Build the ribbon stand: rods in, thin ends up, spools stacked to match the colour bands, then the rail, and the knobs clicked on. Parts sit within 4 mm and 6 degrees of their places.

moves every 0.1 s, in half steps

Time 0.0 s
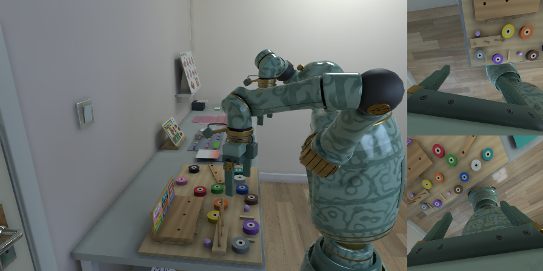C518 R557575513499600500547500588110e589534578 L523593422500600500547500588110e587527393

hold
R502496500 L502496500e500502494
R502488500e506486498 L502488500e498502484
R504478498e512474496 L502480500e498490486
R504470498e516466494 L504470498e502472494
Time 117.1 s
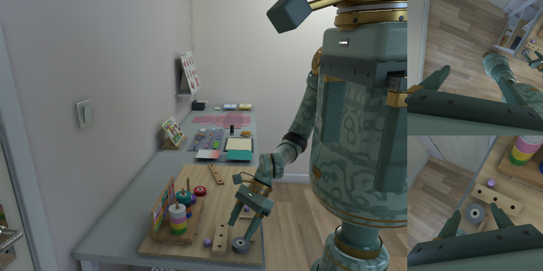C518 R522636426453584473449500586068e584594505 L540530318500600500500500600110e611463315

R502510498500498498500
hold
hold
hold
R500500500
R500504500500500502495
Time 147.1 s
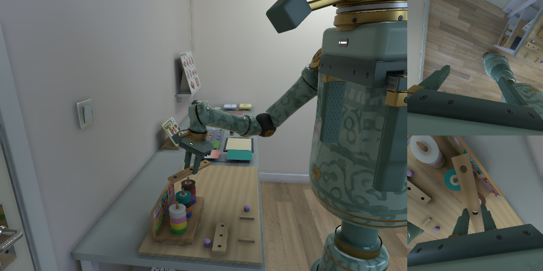C518 R484611481480598507421479557027e557578512 L540530318500600500500500600110e611463315

R485492458504464500500
R487494458504464500500
R487494456504464502500
R487498458504464502500
R487500458502466500500
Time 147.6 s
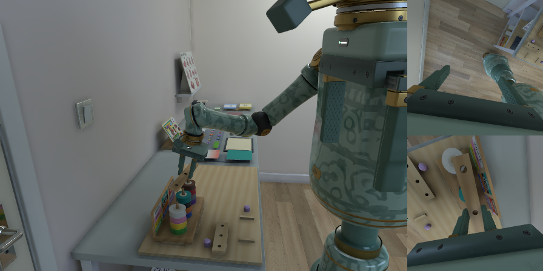C518 R480610469478597504406477526027e552575507 L540530318500600500500500600110e611463315

R487506458502470500500
R489516470502482502500
R496524484
R500518494
R500508498500500500500
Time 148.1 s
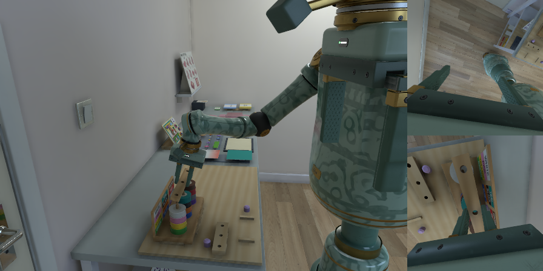C518 R478614463477597503404477515027e550575503 L540530318500600500500500600110e611463315

R500504500
R500502502
R502502502
R502502500
hold
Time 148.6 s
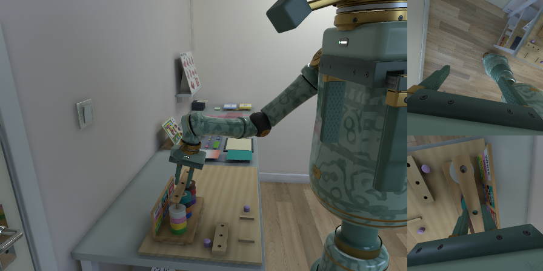C518 R478615463477597503404477515027e550575503 L540530318500600500500500600110e611463315

hold
hold
R502506500
R504514500498500498500
R504516500
R502516502
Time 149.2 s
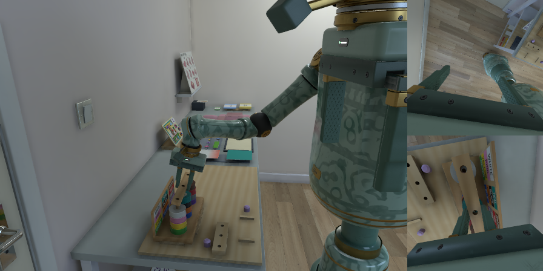C518 R479618463478597502404478515027e550575503 L540530318500600500500500600110e611463315

R504512500
R504508500
R504508500
R502510500
R500508500498500492500
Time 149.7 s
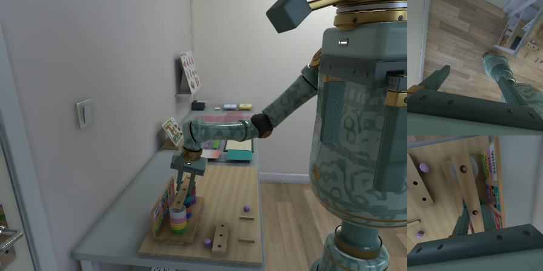C518 R479621463478598502403478515027e551576503 L540530318500600500500500600110e611463315

R500506500498500484500
R498502502497500480500
R498504500497500480500
R498506500498500482500
R498508500498500482500
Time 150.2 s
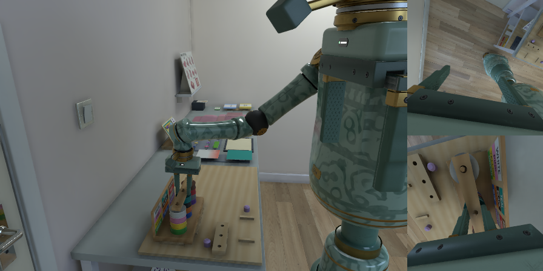C518 R479623463495600499401495515027e546572498 L540530318500600500500500600110e611463315

hold
R500500500
hold
hold
R500500502500500500513
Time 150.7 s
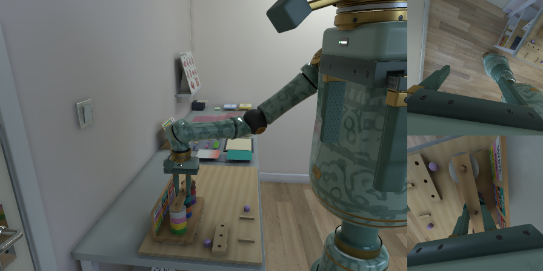C518 R479624463499600499401500515027e545570497 L540530318500600500500500600110e611463315

hold
hold
hold
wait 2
R500484500
R502462498
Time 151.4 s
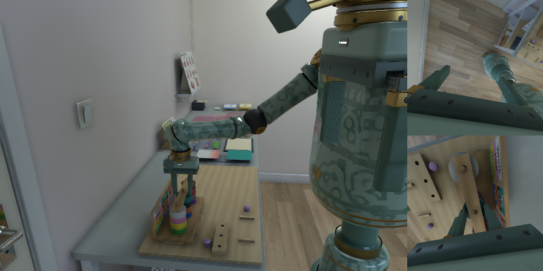C518 R479623463499600499401500515040e544570497 L540530318500600500500500600110e611463315

R506454492498504500500
R510462482496512504500
R513476476494522506500
R517490474494530508500
R517500472492532510500
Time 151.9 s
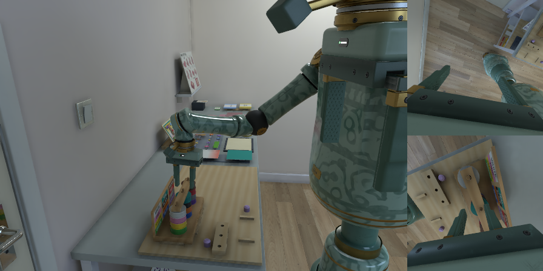C518 R481614459494600496405496530040e546572498 L540530318500600500500500600110e611463315

R517506472492532510500
R515508472492532510500
R515510472490532510500
R515512474490532510497
R513514476492534510497
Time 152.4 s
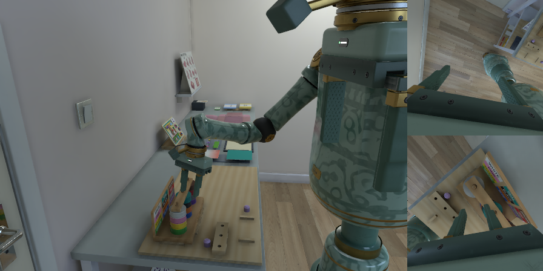C518 R486617451482598491420491559038e553579497 L540530318500600500500500600110e611463315

R513514476492534510500
R515514476492532510500
R515516476492532510500
R513518476492532510500
R513518476492532510500
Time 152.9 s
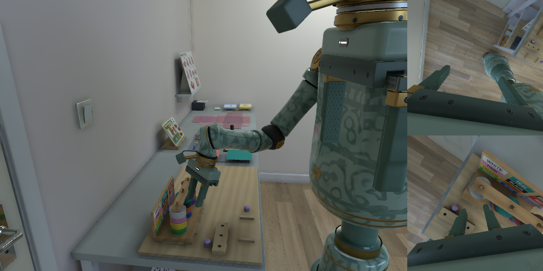C518 R489621444470595492443489582037e561585494 L540530318500600500500500600110e611463315

R513518478492532510500
R513518478492532512500
R513518478492532512500
R513520480492532510500
R513520480492534510500
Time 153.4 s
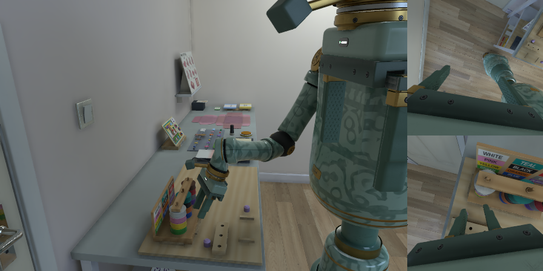C518 R493626438458591496473491596037e568590489 L540530318500600500500500600110e611463315

R513520480492534510500
R513522480492532510500
R514524482492532512500
R512524482492532512500
R510526486492528508500
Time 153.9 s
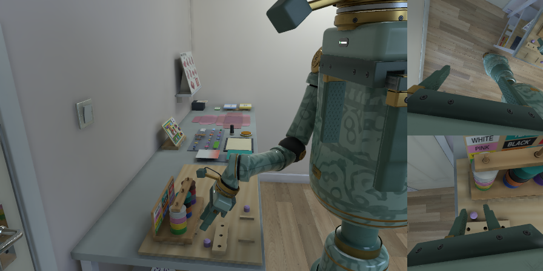C518 R496633433449586505505497600037e575592481 L540530318500600500500500600110e611463315

R508526488494520506500
R508522492498512504500
R504512498
R500504500
hold
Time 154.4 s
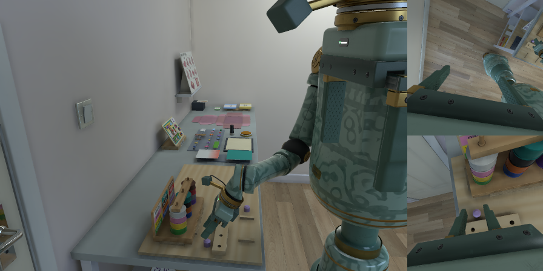C518 R497638431447585508515500599037e577593478 L540530318500600500500500600110e611463315

hold
hold
R500520500498498500494
R498540500
R498542500
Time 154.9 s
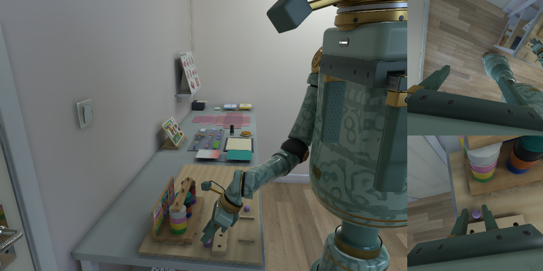C518 R497643431447585507514500599031e577593479 L540530318500600500500500600110e611463315

R500534500500500502500e492498506
R502522500
R502510500
R500502500
R500500500
hold
